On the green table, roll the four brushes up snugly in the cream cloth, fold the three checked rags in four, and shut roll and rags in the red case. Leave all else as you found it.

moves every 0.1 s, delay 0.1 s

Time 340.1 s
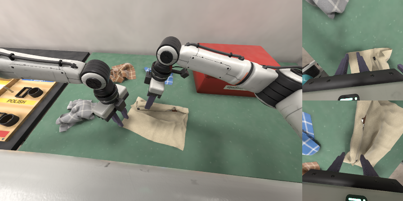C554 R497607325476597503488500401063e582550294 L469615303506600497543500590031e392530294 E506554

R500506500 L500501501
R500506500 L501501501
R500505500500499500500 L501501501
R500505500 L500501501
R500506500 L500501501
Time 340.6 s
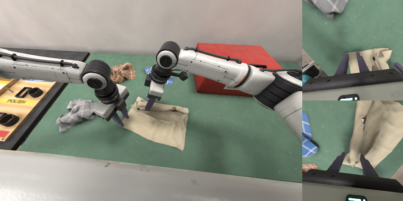C554 R497610324476597503489500401063e582551294 L469615303506600497543500590031e393530295 E506554

R500506499
R500506499 L500501500
R499506500 L500501501
R499505500 L500501501500500499500
R500505500 L501501501
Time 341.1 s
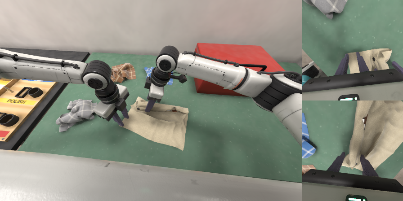C554 R497613324476597503489500401063e582553294 L469616304506600497543500590031e393531295 E506554

R500504500
hold
hold
R500500500
hold
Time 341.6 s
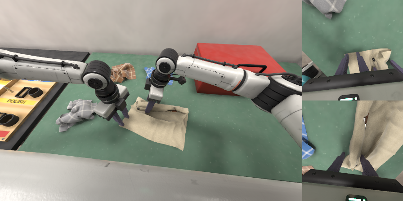C554 R496615324476597503489500401063e582554294 L469616304507600497543500590031e392531294 E506554

hold
L500501500
hold
L500502500
L500502500
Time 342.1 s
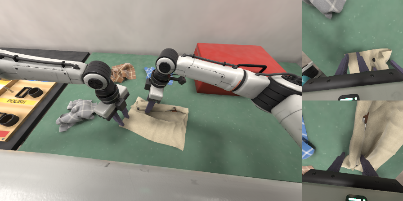C554 R496615324476597503489500401063e582554294 L469616304507600497543500590031e392531294 E506554

L500503500
L500503500500500500497
L500503500500500500492
hold
hold
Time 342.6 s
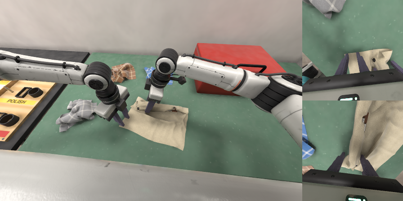C554 R496615324476597503489500401063e582554294 L469617304507600497543500590031e393532295 E506554

L500502500
L500502499500500500497
hold
L499502500500500500495
hold
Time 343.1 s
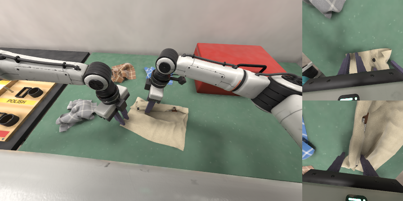C554 R496615324476597503489500401063e582554294 L469617304507600497543500590021e393532295 E506554

hold
hold
L500502500500500500496
hold
L500501500499500500497
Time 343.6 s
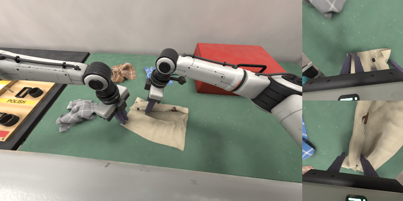C554 R496615324476597503489500401063e582554294 L469617304507600497543500590012e393532295 E506554

hold
L500502500500500500500
hold
L499502499500500500497
hold
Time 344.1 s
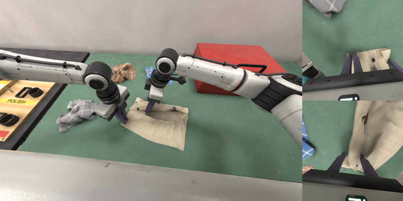C554 R496615324476597503489500401063e582554294 L469617304507600497543500590008e393532295 E506554

hold
hold
L500501500
hold
L499502500
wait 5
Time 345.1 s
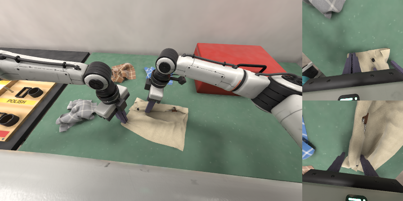C554 R496615324476597503489500401063e582554294 L469617304507600497543500590002e393532295 E506554

hold
hold
hold
hold
hold
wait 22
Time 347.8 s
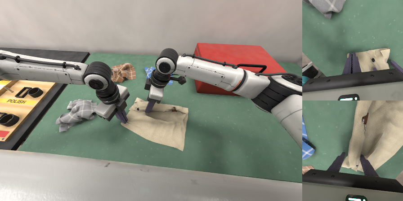C554 R496615324476597503489500401063e582554294 L469617304507600497543500590002e393532295 E506554

hold
hold
hold
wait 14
L500499498500499500500
L500498496500498500500
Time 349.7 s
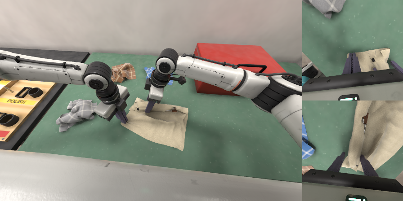C554 R496615324476597503489500401063e582554294 L469617304507600497543500590002e393532295 E506554

L500496495500497500500
L501496495500497501500
L502497495500496501500
L502498494500495500500
L502499493500495500500
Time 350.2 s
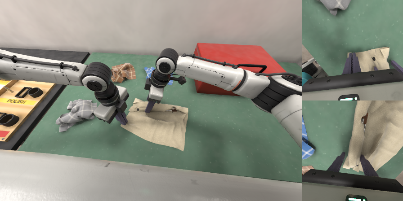C554 R496615324476597503489500401063e582554293 L470615301506600497537500593002e393531295 E506554

L502500493500495500500
L503500493500494500500
L502500493500494500500
L502500493500494500500
L502500493500494500500
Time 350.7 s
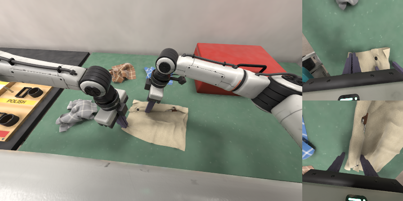C554 R496615324476597503489500401063e582554294 L471615297506600498527500596002e393531295 E506554

L502500492500495500500
L502500492499495500500
L502500493499494500500
L502499493500495500500
L501499496500497500500
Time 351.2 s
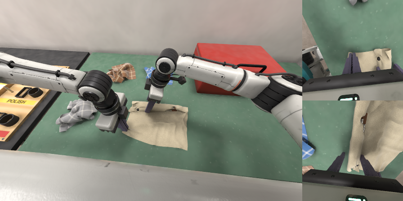C554 R496615324476597503489500401063e582554293 L472615293507600499516500599002e394532296 E506554

L501500499
hold
hold
R500495500
R500489500
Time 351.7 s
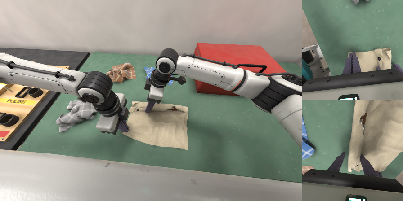C554 R496615324476597503489500401063e582554294 L472615293507600499515500599002e394532296 E506554

R500486500
R500487499
R502489496
R506490493500501500494
R512492487500501499500
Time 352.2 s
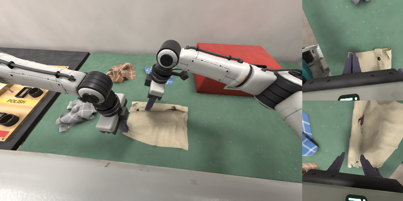C554 R497608323476597503489500401063e583551294 L472615293507600499515500599002e394532296 E506554

R518495481499500498490
R522498477499500497500
R525499474499500497485
R526500472499499496500
R526499472499499496495
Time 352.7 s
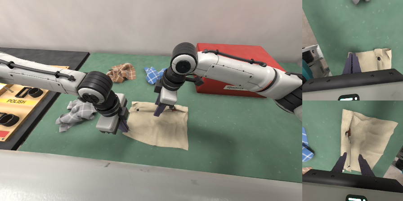C554 R508606312480598503488500401048e592550290 L472615293507600499515500599002e394532296 E506554

R526499472499500497500
R527499472499500497496
R527500472499500497500e520493487
R526500473499500496495e520494487
R524501475499500496500
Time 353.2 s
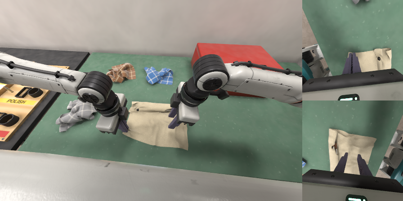C554 R523605296486599502488501401034e605548283 L472615293507600498515501599002e394532296 E506554

R521503476499500497500
R517506479499500498500
R513508482499500498497
R510511484499500498500
R508513486499500498500
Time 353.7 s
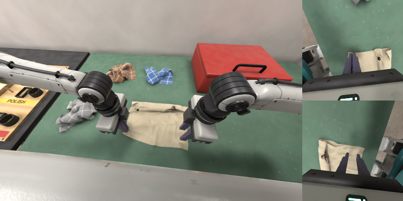C554 R533608285490599502488501401031e613549276 L472615293507600499515500599002e394532296 E506554

R507513487499500498500
R506512488
R503507492
R501503497500500499500
hold
